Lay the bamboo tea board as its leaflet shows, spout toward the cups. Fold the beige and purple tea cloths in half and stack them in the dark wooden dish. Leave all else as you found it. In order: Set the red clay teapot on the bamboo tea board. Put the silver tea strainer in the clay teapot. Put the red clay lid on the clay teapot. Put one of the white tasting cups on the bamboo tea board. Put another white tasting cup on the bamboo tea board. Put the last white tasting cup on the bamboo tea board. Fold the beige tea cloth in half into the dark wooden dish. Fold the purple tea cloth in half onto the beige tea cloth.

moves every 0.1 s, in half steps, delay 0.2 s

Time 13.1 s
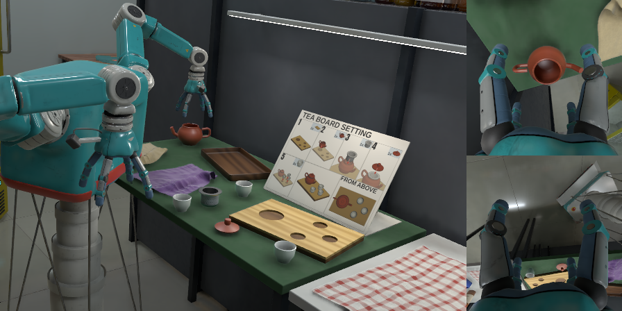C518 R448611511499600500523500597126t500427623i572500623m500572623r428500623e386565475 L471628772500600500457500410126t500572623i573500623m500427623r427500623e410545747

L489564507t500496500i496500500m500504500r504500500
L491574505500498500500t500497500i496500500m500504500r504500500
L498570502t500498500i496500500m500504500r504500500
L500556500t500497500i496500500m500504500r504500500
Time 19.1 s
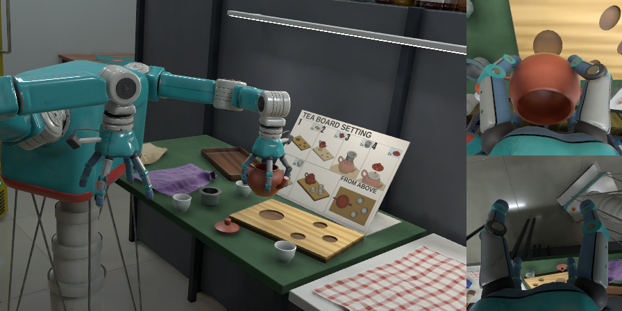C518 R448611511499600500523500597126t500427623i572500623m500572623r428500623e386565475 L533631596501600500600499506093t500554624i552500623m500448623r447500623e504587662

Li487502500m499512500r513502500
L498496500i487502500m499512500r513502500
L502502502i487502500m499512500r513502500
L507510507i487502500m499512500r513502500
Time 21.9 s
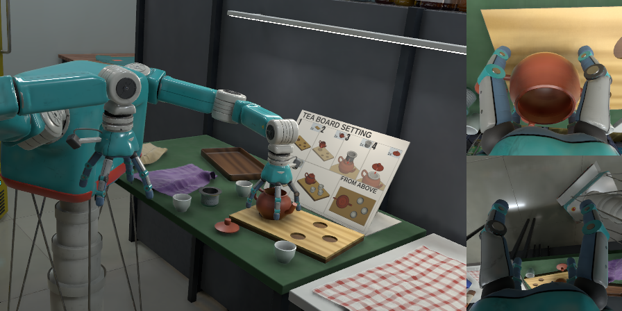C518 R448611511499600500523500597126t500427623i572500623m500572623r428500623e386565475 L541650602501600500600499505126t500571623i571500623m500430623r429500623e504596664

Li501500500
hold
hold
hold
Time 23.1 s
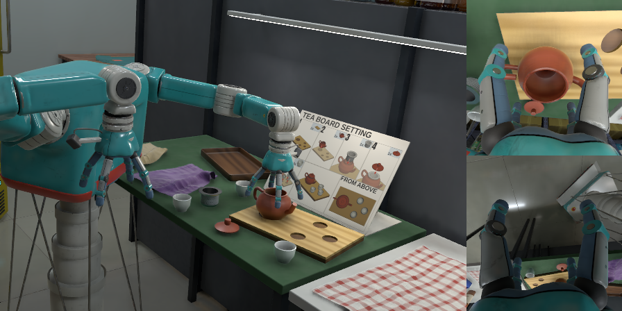C518 R448611511499600500523500597126t500427623i572500623m500572623r428500623e386565475 L540640602500600500600500505126t500573623i573500623m500427623r427500623e504592665

L420472536
L411492539502500502500
L409500539e502506557
L410502537e500492552
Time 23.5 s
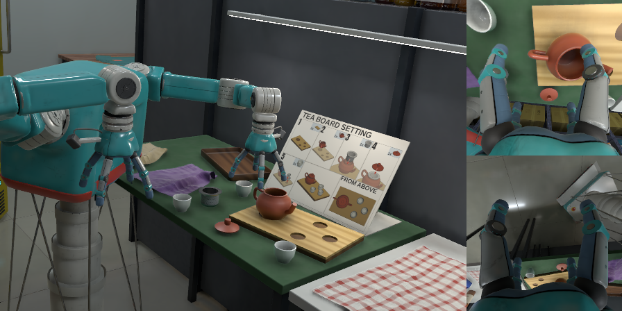C518 R448611511499600500523500597126t500427623i572500623m500572623r428500623e386565475 L526631609501600499600499506126t500573623i573500623m500427623r427500623e506588676

L407504538
L414506537
L422508532
L437506525
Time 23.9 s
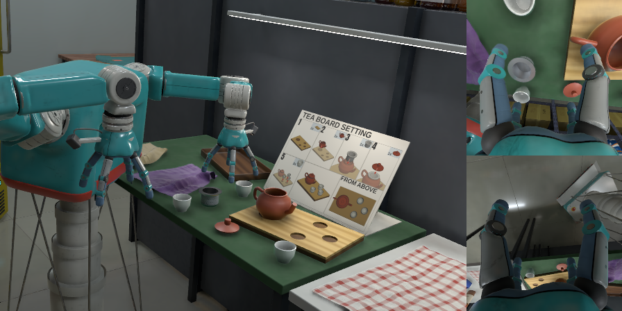C518 R448611511499600500523500597126t500427623i572500623m500572623r428500623e386565475 L506632617500600500600500506126t500573623i573500623m500427623r427500623e507588687

L454504519
L473502511
L487500505
hold
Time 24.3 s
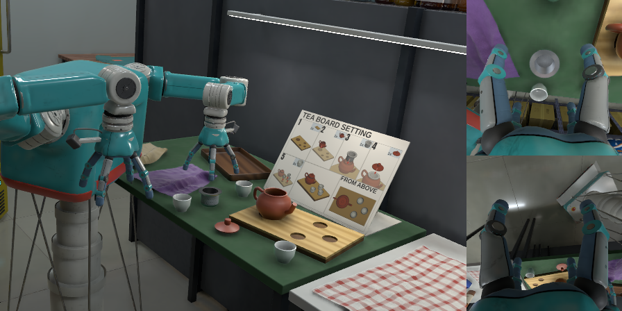C518 R448611511499600500523500597126t500427623i572500623m500572623r428500623e386565475 L494634622500600500600500506126t500573623i573500623m500427623r427500623e506590692

hold
L504514500t500495500i495500500m500505500r505500500
L508532503500500498500t500487500i487500500m500512500r513500500
L510550503t500488500i488500500m500512500r512500500
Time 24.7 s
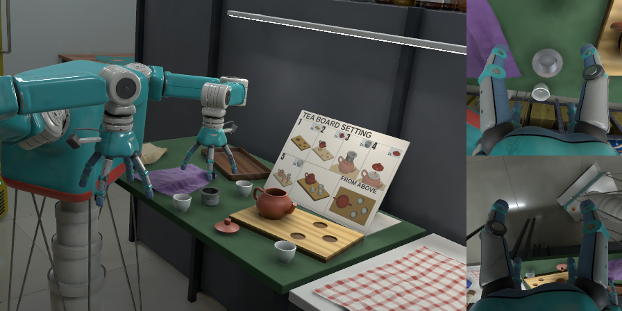C518 R448611511499600500523500597126t500427623i572500623m500572623r428500623e386565475 L494634622500600500600500506126t500573623i573500623m500428623r427500623e506590693

L510560501t500490500i489500500m500511500r511500500
L506556501t500494500i489500500m500511500r511500500
L502542502t500495500i488500500m500511500r511500500
L500520500t500495500i496500500m500504500r504500500
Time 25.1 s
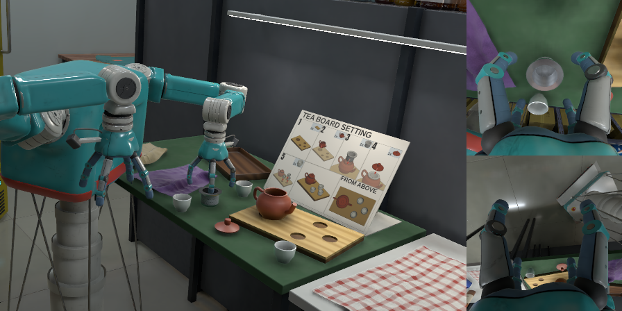C518 R448611511499600500523500597126t500427623i572500623m500572623r428500623e386565475 L496646623500600500600500506103t500558623i558500623m500442623r442500623e506596694

L498504500t500494500i495500500m500504500r504500500
Lt500493500m500504500r504500500
Lt500501500i494500500m500506500r506500500
Lt500500499i498500500m500502500r502500500
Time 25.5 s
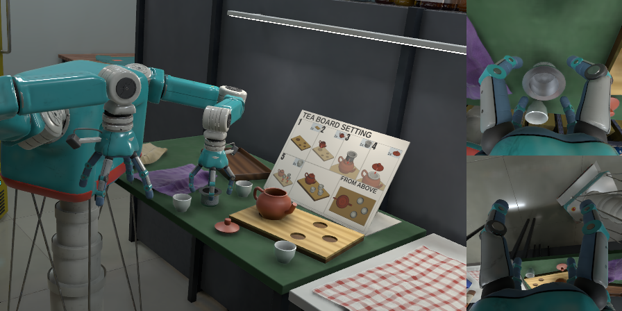C518 R448611511499600500523500597126t500427623i572500623m500572623r428500623e386565475 L496650623500600500600500505088t500551623i549500623m500450623r450500623e505599694

Lt500494500i496500500m500504500r504500500
Lt500488500i489500500m500511500r511500500
L500498500t500489500i488500500m500512500r512500500
Lt500488500i488500500m500512500r512500500
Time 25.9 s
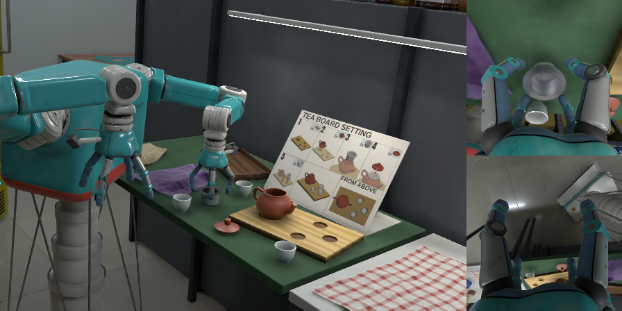C518 R448611511499600500523500597126t500427623i572500623m500572623r428500623e386565475 L496650623500600500600500505079t500547623i545500623m500455623r455500623e505599694

Lt500499500i499500500m500501500r501500500
Lt500497499i493500498m500506498r507500498
Lt500494498i487500497m500512497r513500497
Lt500491498i484500496m500515496r516500496
hold
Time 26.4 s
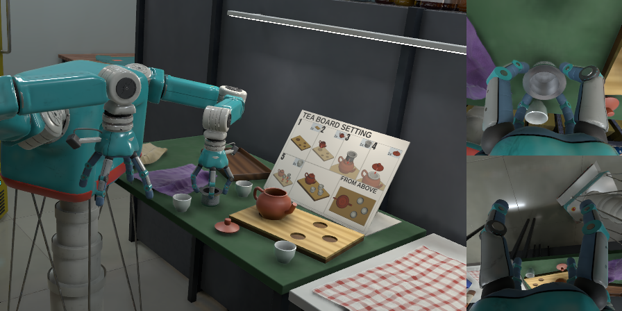C518 R448611511499600500523500597126t500427623i572500623m500572623r428500623e386565475 L496650623500600500600500505065t500539623i539500624m500461624r461500624e505599694

hold
L498480500
L500460500
L508438497
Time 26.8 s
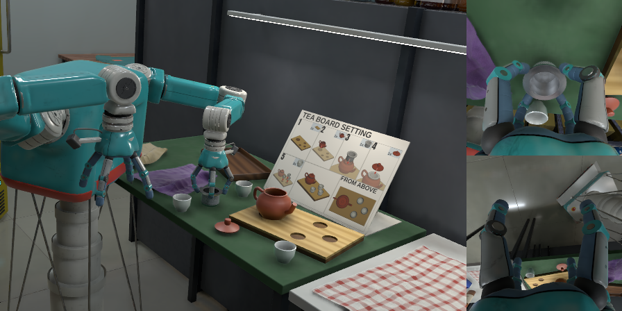C518 R448611511499600500523500597126t500427623i572500623m500572623r428500623e386565475 L496651623500600500600500506063t500539623i538500623m500463623r462500623e505599694

L523424490
L551428477
L574440464
L587450459
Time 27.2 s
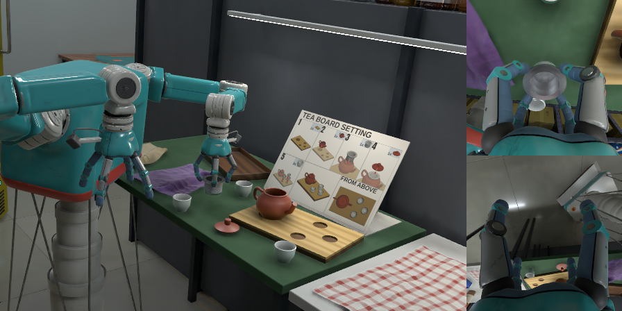C518 R448611511499600500523500597126t500427623i572500623m500572623r428500623e386565475 L498639622500600500600500505063t500539623i538500623m500463623r462500623e506593693

L589456457
L591458457
L589460457
L585462461
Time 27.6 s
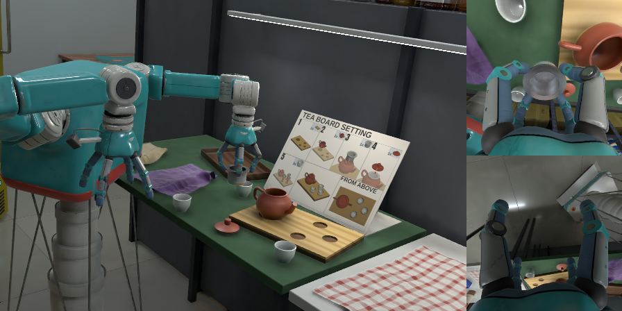C518 R448611511499600500523500597126t500427623i572500623m500572623r428500623e386565475 L516628613500600500600500506063t500539623i538500623m500463623r462500623e507585684

L578464466
L559470474
L538480482
L519488492
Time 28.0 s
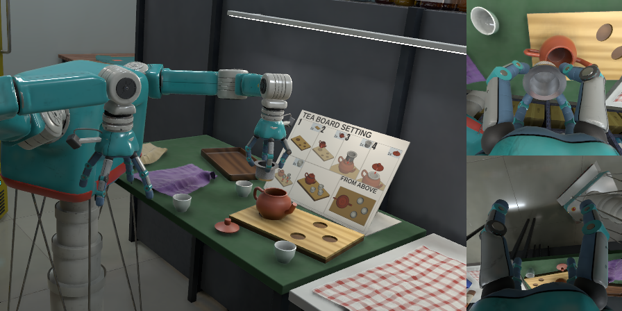C518 R448611511499600500523500597126t500427623i572500623m500572623r428500623e386565475 L535620605500600500600500505063t500539623i538500623m500463623r462500623e505579669

hold
L500496500
hold
hold
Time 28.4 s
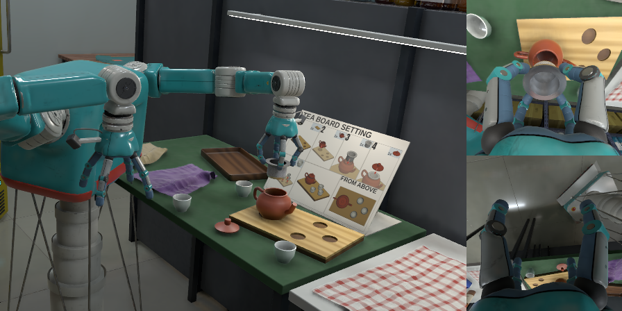C518 R448611511499600500523500597126t500427623i572500623m500572623r428500623e386565475 L540618602500600500600500505063t500539623i538500623m500463623r462500623e503577662

L500512500
L502528500
L502542500
L502550500
L500552500
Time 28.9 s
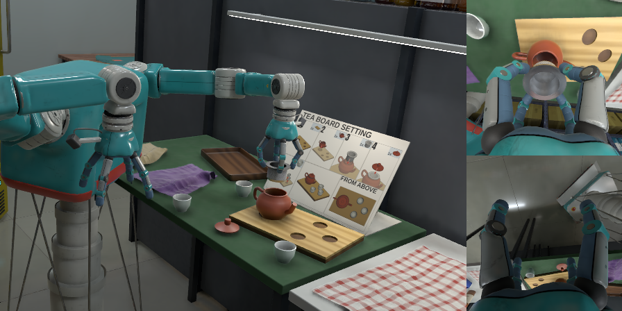C518 R448611511499600500523500597126t500427623i572500623m500572623r428500623e386565475 L541621602500600500600500506063t500539623i538500623m500463623r462500623e503579663

L498548500
L498540500
L498534500
L498526500
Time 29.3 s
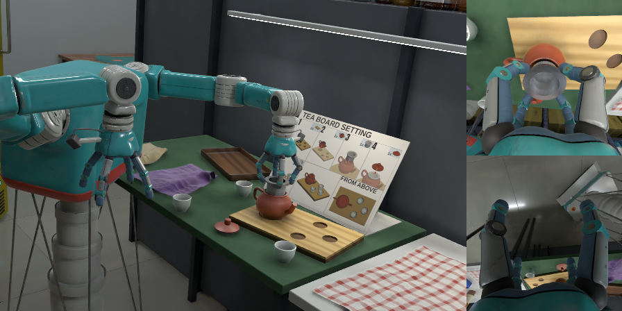C518 R448611511499600500523500597126t500427623i572500623m500572623r428500623e386565475 L541632602500600500600500506063t500539623i538500623m500463623r462500623e504585663

L498520500
L500510502
hold
hold
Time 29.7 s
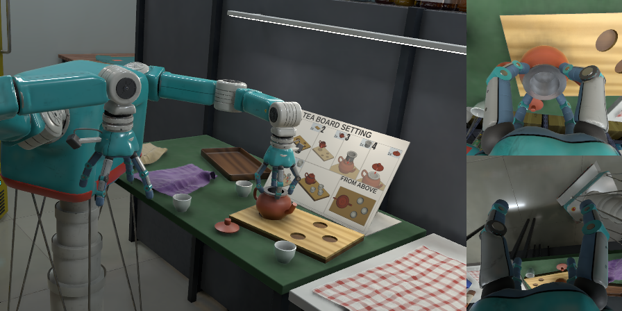C518 R448611511499600500523500597126t500427623i572500623m500572623r428500623e386565475 L541639602500600500600500506063t500539623i538500623m500463623r462500623e504588664

hold
Lt500496499i493500499m500507499r507500499
L500498500t500501500i499500500m500500501r501500500
Lt500502500i501500500m500499500r499500500
Lt500503500i503500500m500498500r498500500
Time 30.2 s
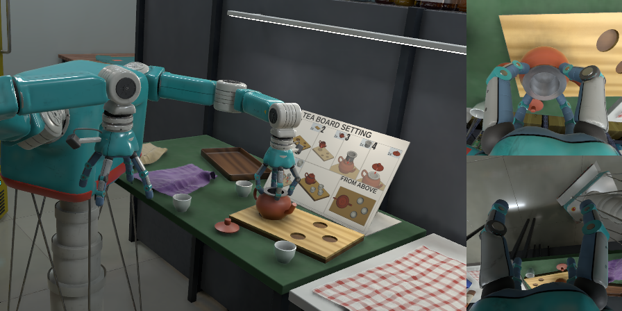C518 R448611511499600500523500597126t500427623i572500623m500572623r428500623e386565475 L541639602500600500600500505064t500539623i538500623m500462623r462500623e504588664

Lt500503500i504500500m500497499r496500500
Lt500507500i508500500m500492500r492500500
Lt500509500i510500500m500490500r490500500
hold
hold
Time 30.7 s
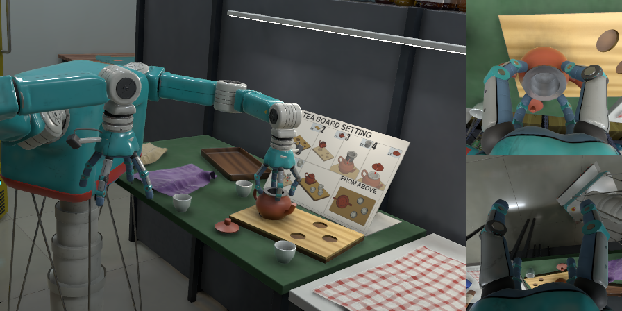C518 R448611511499600500523500597126t500427623i572500623m500572623r428500623e386565475 L541639602500600500600500505073t500544623i543500623m500458623r457500623e504588663

hold
L498496502
hold
L498488502
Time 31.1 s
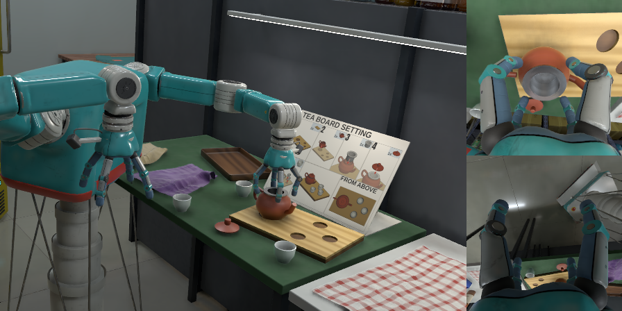C518 R448611511499600500523500597126t500427623i572500623m500572623r428500623e386565475 L541639602500600500600500505087t500551623i550500623m500450623r450500623e504588663

L498474500
L489460493
L468454480
L443464468
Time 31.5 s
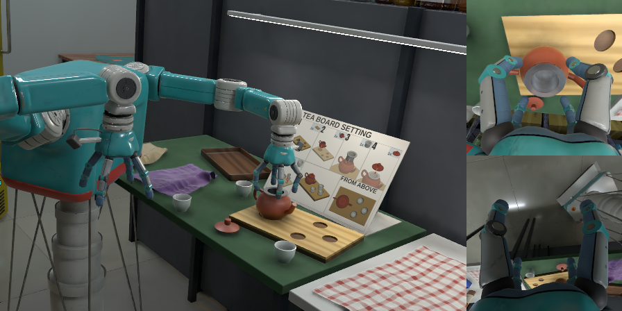C518 R448611511499600500523500597126t500427623i572500623m500572623r428500623e386565475 L541636602500600500600500506087t500551623i550500623m500450623r450500623e504587664

L424482456
L415500449
L413510448
L417516451
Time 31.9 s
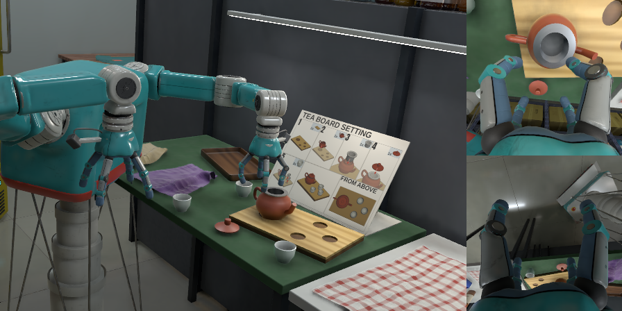C518 R448611511499600500523500597126t500427623i572500623m500572623r428500623e386565475 L528630594501600500600499505087t500551623i550500623m500450623r450500623e504584662

L424520456
L438520463
L454516475
L473508485
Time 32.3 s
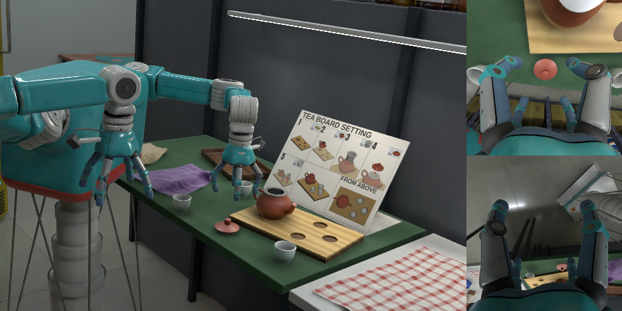C518 R448611511499600500523500597126t500427623i572500623m500572623r428500623e386565475 L511634584500600500600500505087t500551623i550500623m500450623r450500623e501586656

L488502495
hold
hold
hold
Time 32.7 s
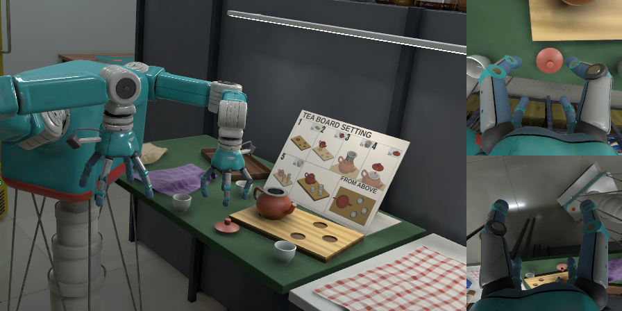C518 R448611511499600500523500597126t500427623i572500623m500572623r428500623e386565475 L506637581500600500600500506087t500551623i550500623m500450623r450500623e500588653

L504508498t500490500i492500500m500508500r508500500
L508522499t500486500i488500500m500512500r512500500
L510538497t500488500i488500500m500512500r512500500
L513546495t500489500i488500500m500512500r512500500
L510550497t500489500i488500500m500512500r512500500
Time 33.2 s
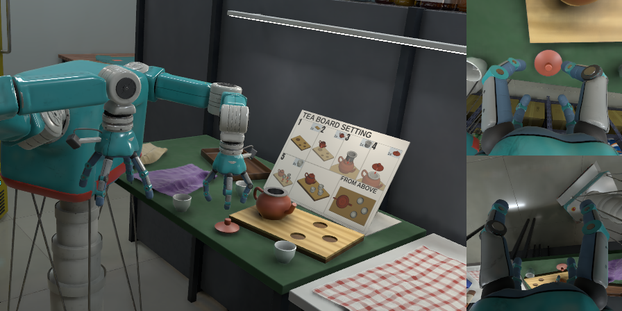C518 R448611511499600500523500597126t500427623i572500623m500572623r428500623e386565475 L508640581500600500600500506069t500540623i542500623m500458623r458500623e500589652

L508546499500500500500t500488500i488500500m500512500r512500500
L502538498t500489500i487500500m500512500r513500500
L500526500t500497499i494500498m500505498r506500498
L500514502t500498500i497500500m500503500r503500500
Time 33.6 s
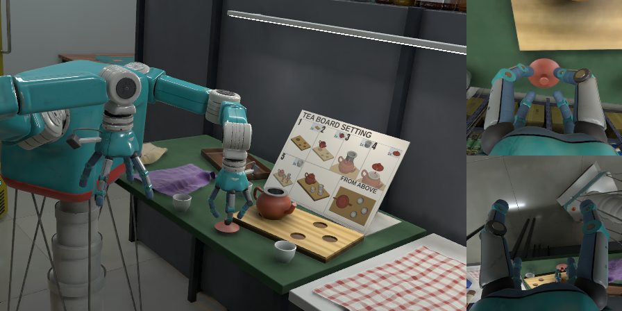C518 R448611511499600500523500597126t500427623i572500623m500572623r428500623e386565475 L510651580500600500600500506042t500526623i529500624m500472623r471500623e499595651

Lt500498499i497500499m500503499r503500499
L498498500t500494499i492500498m500508498r508500498
Lt500500501i499500500m500501500r501500500
Lt500498500i495500499m500504499r504500499
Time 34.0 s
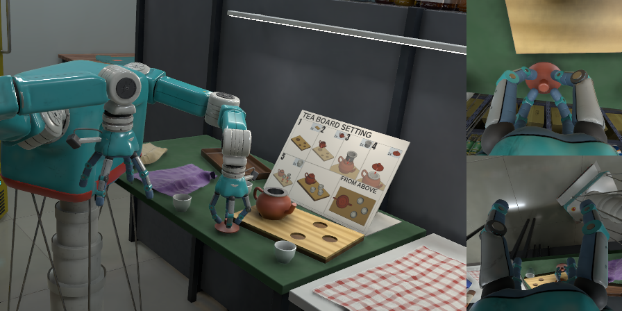C518 R448611511499600500523500597126t500427623i572500623m500572623r428500623e386565475 L510654580500600500600500505032t500522622i523500623m500477622r477500623e499597651

Lt500497501i498500502m500502502r502500502
Lt500496500i497500501m500502501r502500501
Lt500496500i497500501m500503501r503500501
Lt500495500i495500500m500505500r505500500
Li495500500r505500500
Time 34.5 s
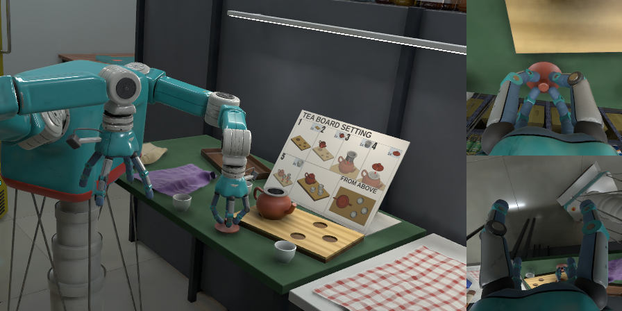C518 R448611511499600500523500597126t500427623i572500623m500572623r428500623e386565475 L510654580500600500600500506024t500518623i518500623m500481623r481500623e499597651

Lt500496500i495500500m500505500r505500500
Lt500495500i494500500m500505500r506500500
Lt500498499i496500498m500504498r504500498
Lt500495497i491500495m500509495r509500495
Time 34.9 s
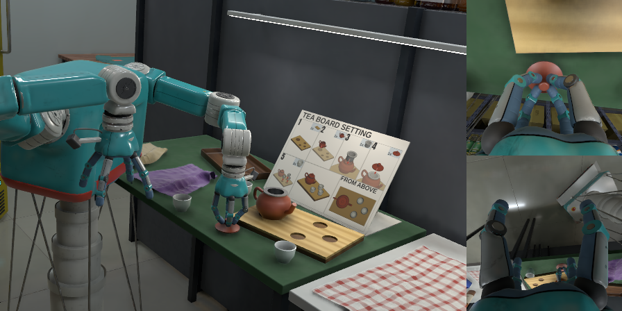C518 R448611511499600500523500597126t500427623i572500623m500572623r428500623e386565475 L510654580500600500600500505015t500513624i514500624m500485624r486500624e499597651

Lt500492495i486500492m500514492r514500492
hold
hold
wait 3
R505502513500498500500t500508500i492500500m500492500r508500500 L498484500
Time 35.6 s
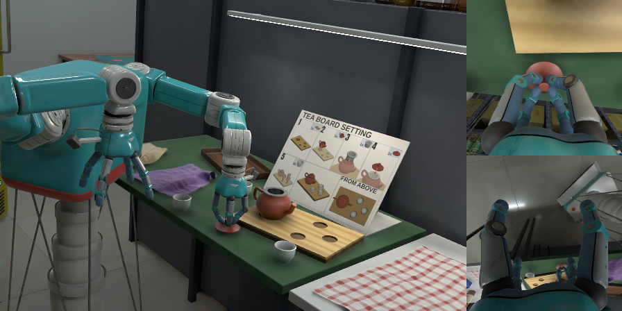C518 R448611511499600500523500597126t500427623i572500623m500572623r428500623e386565475 L510654580500600500600500506013t500512623i512500623m500486623r487500623e499597651

R513506530500494500500t500512500i488500500m500488500r512500500 L500466502
R525512549500488498500t500511500i489500500m500489500r511500500 L511448507
R533514568500484498500t500508499i490500499m500490499r510500499e603554495 L524436517
R535518584500482500500t500506500i490500500m500490500r510500500e612524510 L539432530
